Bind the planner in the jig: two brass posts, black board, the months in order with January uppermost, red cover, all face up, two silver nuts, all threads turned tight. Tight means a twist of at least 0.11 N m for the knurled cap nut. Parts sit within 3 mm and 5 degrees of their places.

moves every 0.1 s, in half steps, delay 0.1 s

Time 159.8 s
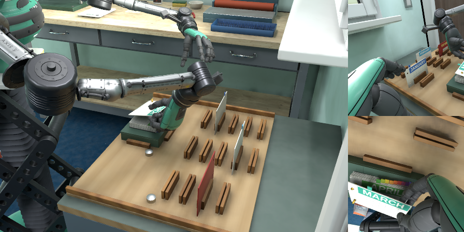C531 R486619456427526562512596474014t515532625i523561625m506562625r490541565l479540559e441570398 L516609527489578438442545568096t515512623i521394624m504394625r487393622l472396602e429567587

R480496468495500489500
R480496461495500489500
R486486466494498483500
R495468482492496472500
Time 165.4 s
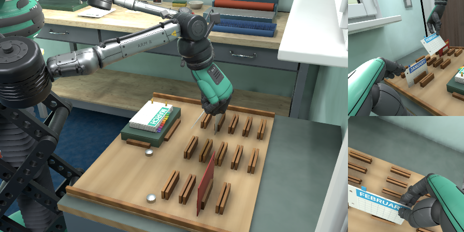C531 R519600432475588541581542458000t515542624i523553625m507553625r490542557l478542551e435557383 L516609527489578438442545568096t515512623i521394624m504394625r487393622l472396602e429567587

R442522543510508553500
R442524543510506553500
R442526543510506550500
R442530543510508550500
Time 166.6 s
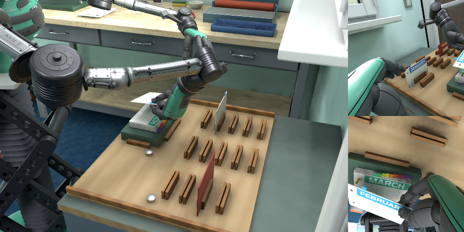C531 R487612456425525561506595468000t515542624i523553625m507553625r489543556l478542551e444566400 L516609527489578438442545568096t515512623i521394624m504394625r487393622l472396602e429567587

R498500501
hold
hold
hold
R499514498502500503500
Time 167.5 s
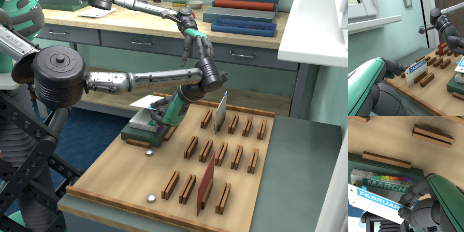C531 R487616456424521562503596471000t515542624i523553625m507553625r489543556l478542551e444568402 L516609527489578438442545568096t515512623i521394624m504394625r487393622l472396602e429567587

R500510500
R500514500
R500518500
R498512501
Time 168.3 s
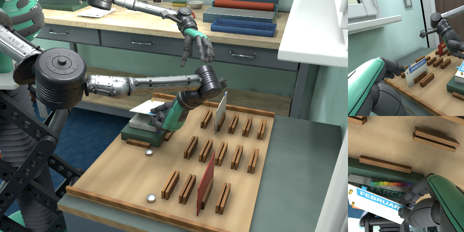C531 R486620456424522562503595470000t515542624i523553625m507553625r489543556l478542551e444569403 L516609527489578438442545568096t515512623i521394624m504394625r487393622l472396602e429567587

Rt501511496i499494498m499495498
Rt500499500i500499500m500499500
Ri500501500m500501500
Rt500499500i500502500m500502500
Rt500499500i500502500m500503500
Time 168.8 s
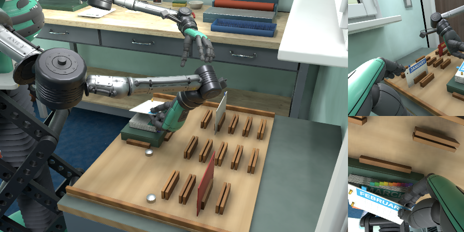C531 R486620456424522562503595470000t515539625i524554626m507554625r489543556l478542551e444569403 L516609527489578438442545568096t515512623i521394624m504394625r487393622l472396602e429567587

Rt500498500i500503500m500503500
Rt500493500i500506500m500506500r500500503l500499503
Rr500499504
Rr500498507l501498506
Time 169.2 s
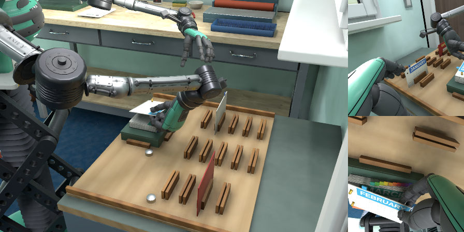C531 R486620456424522562503595470007t515537625i524558626m507559625r489542557l478541551e444569403 L516609527489578438442545568096t515512623i521394624m504394625r487393622l472396602e429567587

Rl501499503
Rr500501503
Rm499500500r500500502l500500502
Rr500500502
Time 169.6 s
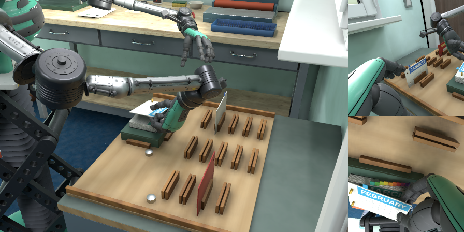C531 R486620456424522562503595470014t515532625i524562626m507561625r490541563l478540556e444569403 L516609527489578438442545568096t515512623i521394624m504394625r487393622l472396602e429567587

R497496499499500498500
R496492498498500497500r500499501l501500501
R496492498498500497500r500499501l501500501
R492494491498500494500
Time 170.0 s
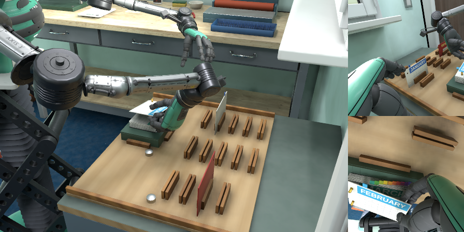C531 R486619456425523561505595469014t515532625i524562626m506561625r490540565l478540558e443569402 L516609527489578438442545568096t515512623i521394624m504394625r487393622l472396602e429567587

R483496477496500490500l500499501
R480496468496500486500
R481494462496500486500
R487482468495498482500
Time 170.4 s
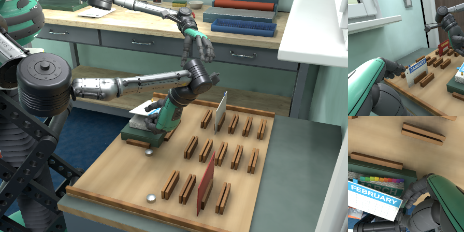C531 R483619451427531561512594467014t515532625i524562626m506561625r490540566l478539559e439568394 L516609527489578438442545568096t515512623i521394624m504394625r487393622l472396602e429567587

R497466483492496469500
R503452493489494460500
R506446498488494451500e477462456
R519454504489492448500
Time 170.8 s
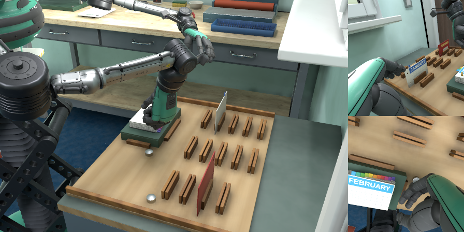C531 R483612447436553556536585461014t515532625i524562626m506561625r490540566l478539559e433564384 L516609527488578438442545568096t515512623i521394624m504394625r487393622l472396602e429567587

R539468513487492449500
R563482524487494449500
R581496534488494446500
R587504537488492446500
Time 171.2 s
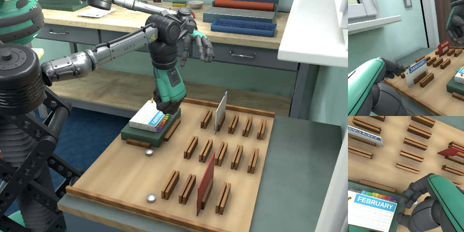C531 R494607450459579546567560456014t515532625i524562626m506561625r490540566l478539559e432559381 L516609527489578438442545568096t515512623i521394624m504394625r487393622l472396602e429567587

R588506539486492447500
R590506538488494446500
R589508536488494446500e523508533
R585512534488494446500e520510532
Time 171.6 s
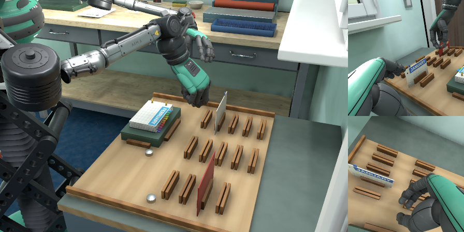C531 R515608458491593535587525456014t515532625i524562626m506561625r490540566l478539559e437561388 L516609527489578438442545568096t515512623i521394624m504394625r487393622l472396602e429567587

R577518529489496448500
R556528521489496457500
R531532509491496468500
R514528500494498480500
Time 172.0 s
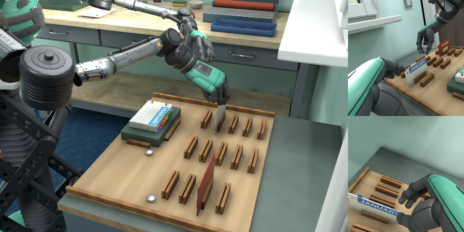C531 R530612463522594527591490460014t515532625i524562626m506561625r490540566l478539559e441565394 L516609527489578438442545568096t515512623i521394624m504394625r487393622l472396602e429567587

R503518498499500491500
hold
hold
R500500500
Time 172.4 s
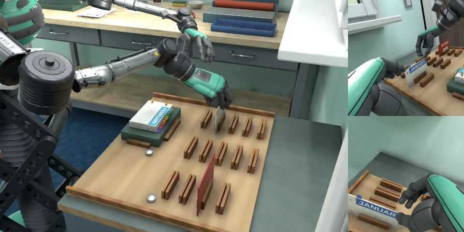C531 R532615463528592526590484460014t515532625i524562626m506561625r490540566l478539559e440567395 L516609527489578438442545568096t515512623i521394624m504394625r487393622l472396602e429567587

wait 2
R500514500499500498500
R500530500
R498534501
R498526501
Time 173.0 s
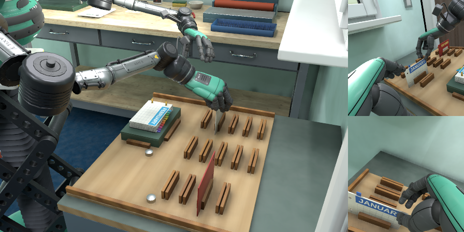C531 R532618463528592525590483460014t515532625i524562626m506561625r490540566l478539559e440569395 L516609527489578438442545568096t515512623i521394624m504394625r487393622l472396602e429567587

R500516500
hold
hold
hold
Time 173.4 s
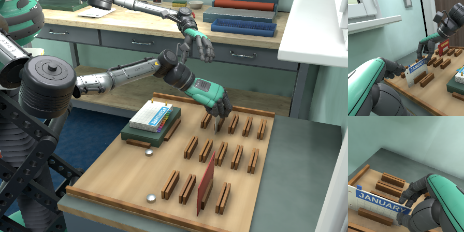C531 R532622463528592525590483460014t515532625i524562626m506561625r490540566l478539559e439570396 L516609527489578438442545568096t515512623i521394624m504394625r487393622l472396602e429567587

Rt500506500i500493500m501495500
hold
Rt500506500i500493499m500495500
Rt500505500i500494499m500495500
Rt500505500m500495500
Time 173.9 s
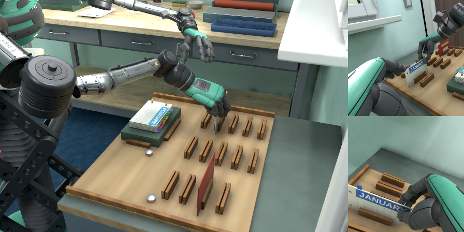C531 R532622463528592526590483460003t515538625i524555626m507557625r490540566l478539559e439570396 L516609527489578438442545568096t515512623i521394624m504394625r487393622l472396602e429567587

Rt500502500i500499500m500499500
R499500498498500501500t501510496i498496498m499497498r500501499l501501499
Rt502519492i497492496m499493495r500500497l501501497
Rt503523489i497488495m499490494
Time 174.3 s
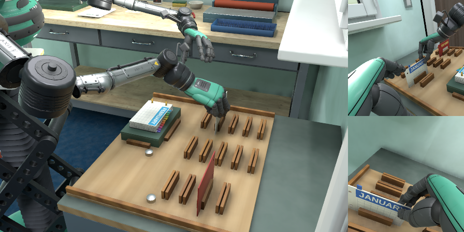C531 R532622463528593525590483460000t515540625i524553626m506554625r490540566l479539559e439570396 L516609527489578438442545568096t515512623i521394624m504394625r487393622l472396602e429567587

R500498500t503522490r500500497l501500497
Rr500500497
Rt502521491i497488495l500500498
R500488500r500500497l500500498
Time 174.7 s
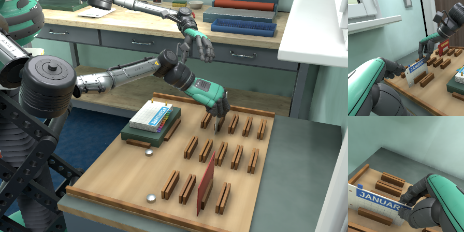C531 R532622463528593525590483460000t515542624i524553625m506553625r490540562l479540556e439570396 L516609527489578438442545568096t515512623i521394624m504394625r487393622l472396602e429567587

R500470500e505484492
R500450500r500501497l500501498e505476490
R500438500502498503500e505474490
R499422498504498510500e509466487
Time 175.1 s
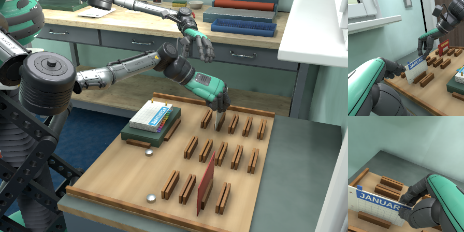C531 R532616463528593525590483460000t515542624i523553625m506553625r490540559l479540553e440567395 L516609527489578438442545568096t515512623i521394624m504394625r487393622l472396602e429567587

R496404498506498517500r500501498l500501499e511458488
R485418495508500528500
R469460491511502540500
R456498490512506549500r500502499l500501499
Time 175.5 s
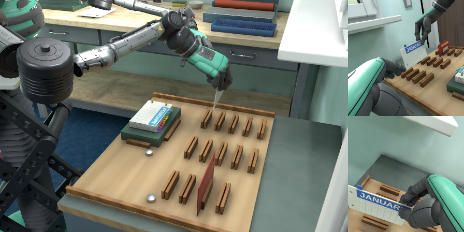C531 R530599462516594530592497460000t515542624i523553625m506553625r490541557l478541552e442560393 L516609527489578438442545568096t515512623i521394624m504394625r487393622l472396602e429567587

R451508490511506552500
R450512491511506552500
R451514490510508550500
R451514490510508550500
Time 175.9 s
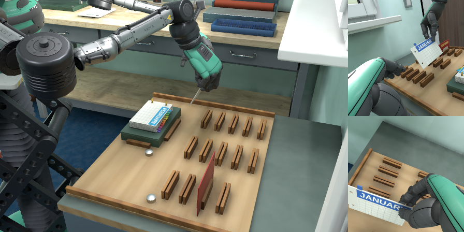C531 R518600461483591539584534458000t515542624i523553625m506553625r490543556l478542551e443558394 L516609527489578438442545568096t515512623i521394624m504394625r487393622l472396602e429567587

R451516490511506552500e506500510
R451520490511506552500
R451522490510506550500
R451526490510506550500
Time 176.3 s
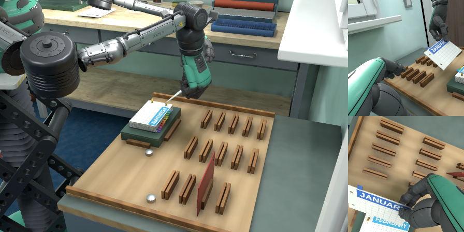C531 R506603459453574548563566459000t515542624i523553625m506553625r490543556l478542551e444559396 L516609527489578438442545568096t515512623i521394624m504394625r487393622l472396602e429567587

R451528490511508552500
R454528491510506550500
R456528490509506544500
R462524493507506538500
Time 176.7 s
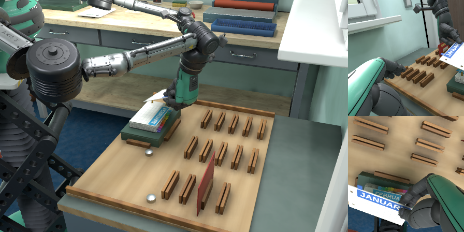C531 R495608458432548556531588463000t515542624i523553625m506553624r490543556l478542551e444563399 L516609527489578438442545568096t515512623i521394624m504394625r487393622l472396602e429567587

R468520494506504532500
R476514496505502523500m499492496
R485510498504502514500e501500502
R492506498503500508500e503492498
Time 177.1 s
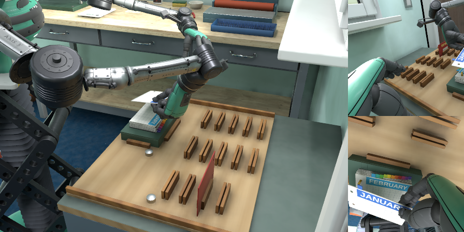C531 R488611457425527561508594468000t515542624i523553625m506553625r490543556l478542551e444567401 L516609527489578438442545568096t515512623i521394624m504394625r487393622l472396602e429567587

R496502498500500504500e503490498
hold
hold
hold
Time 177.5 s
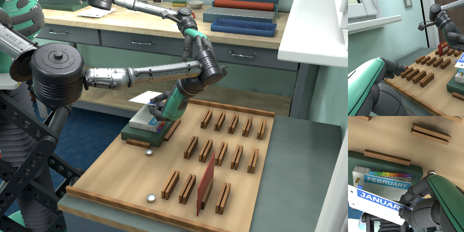C531 R487612457425523561504595469000t515542624i523553625m505553625r490543556l478542551e444566400 L516609527489578438442545568096t515512623i521394624m504394625r487393622l472396602e429567587

hold
R498512501499500498500
R499524503498500497500
R500522500t502520491i497487494
R500512500
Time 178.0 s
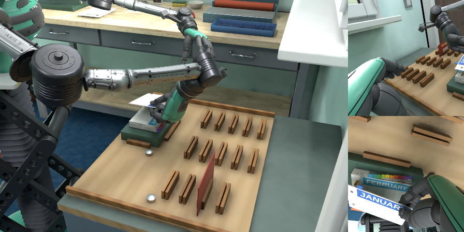C531 R487615457425525561505595468000t515542624i523553625m505553625r490543556l478542551e444566401 L516609527489578438442545568096t515512623i521394624m504394625r487393622l472396602e429567587

R498510501
R498510501
R500514500
R500516500
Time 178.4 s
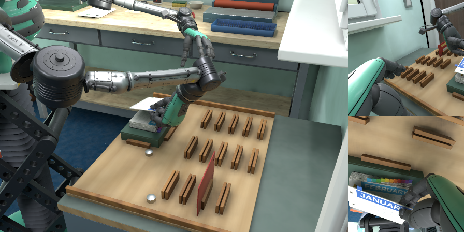C531 R487617457425525561505594468000t514541624i522552625m505553625r490543556l478542551e444567402 L516609527489578438442545568096t515512623i521394624m504394625r487393622l472396602e429567587

hold
R499502498
hold
hold
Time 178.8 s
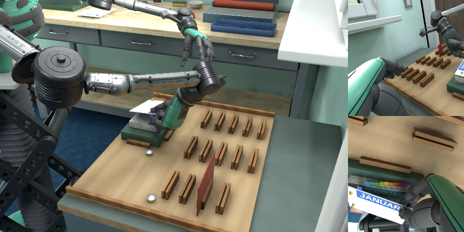C531 R487620457425525561505594468000t514541624i522552625m505553625r490543556l478542551e444568402 L516609527489578438442545568096t515512623i521394624m504394625r487393622l472396602e429567587

Rt501516494i499491496m500494497
Rt500505498i500497499m500498499
Rt500499500i500501500m500501500
Rt500499500m500501500
Rt500499500i500502500m500502500
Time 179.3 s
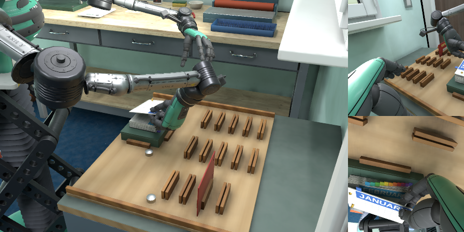C531 R487620457425525561505594468000t514540624i523553625m505554625r490543556l478542551e444568402 L516609527489578438442545568096t515512623i521394624m504394625r487393622l472396602e429567587

Rt500498500i500502500m500502500
Rt500494500i499506500m500506500r500499501l500499501
Rt501494500i500506500r500499502l501498504
Rm501503500r500498506l500499503
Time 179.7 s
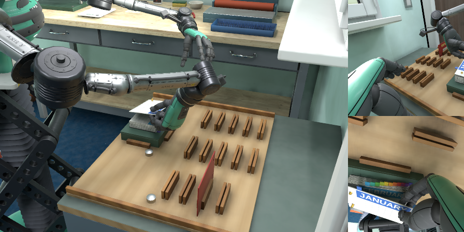C531 R487620457425525561505594468005t514537624i522557625m505558625r490543556l478542551e444568402 L516609527489578438442545568096t515512623i521394624m504394625r487393622l472396602e429567587

Ri501502500m501501500r500499504l501498505
Ri501501500r500497504l500500503
R498496501499500498500r500498503l500500503
R497494499498500497500r500499503l500500502
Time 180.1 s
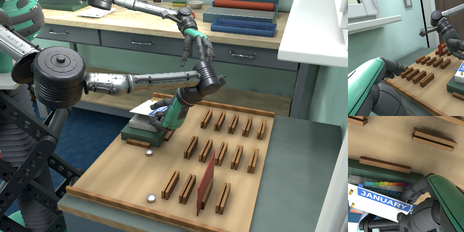C531 R487620457425525561505594468013t515533624i523561625m506561625r490540561l478540556e444568402 L516609527489578438442545568096t515512623i521394624m504394625r487393622l472396602e429567587

R496494498497500495500
R493494497498500494500r500500502
R487494487497500492500r500501501l501500501
R483496473496500490500r500501501
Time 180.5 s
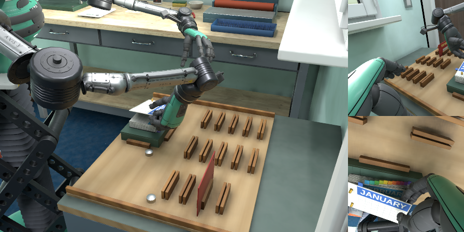C531 R486619457426529561509594466014t515532624i524561625m506561625r490539565l478540558e443568399 L516609527489578438442545568096t515512623i521394624m504394625r487393622l472396602e429567587

R480496465496500490500r500501501
R482494464498500489500l500499501
R490482473495498482500
R498468485492496469500
